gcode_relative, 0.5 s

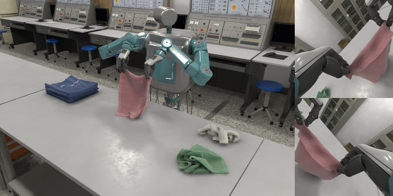R 478 -94 1077, 17 3 -98, 96 21 17, 1, tips 17 33 125, 21 49 125, 5 48 124. L 478 107 1076, 16 -3 -99, -96 21 -17, 0, tips 16 -35 125, 22 -50 126, 8 -50 125. Base. Camera 1632 934 1598, -73 -53 -42, -59 81 0

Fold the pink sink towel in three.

T1 G91 G1 X-20.6 Y-0.2 Z49.7 A0.3 B-1.2 C0.2 S0.0
T2 G91 G1 X-20.8 Y-1.3 Z50.0 A-0.2 B-1.2 C0.5 S0.0
